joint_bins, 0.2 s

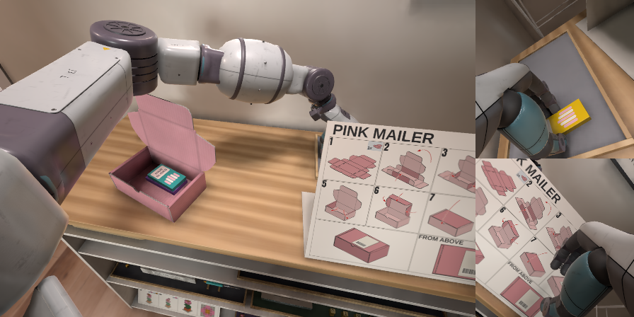R joints 97 64 -56 137 60 -75 32, 607 -180 206, 22 -9 -97, 81 57 13, 51, tips 21 22 153, 30 94 154, 6 94 155. L joints 120 43 -104 85 107 -42 -25, 837 147 28, 0 0 -100, -53 85 0, 35, tips 22 -31 153, 30 -87 154, 6 -87 154. Torso joints 412. Base. Head 38 42. Camera 210 51 510, 59 46 -67, 61 -79 0

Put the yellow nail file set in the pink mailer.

128 129 128 129 128 128 128 111 128 128 128 128 128 128 128 128 128 138 129 126 132 132 123 131 44 128 128 128 128 128 128 128 129 128 128 128 128 128 128 128
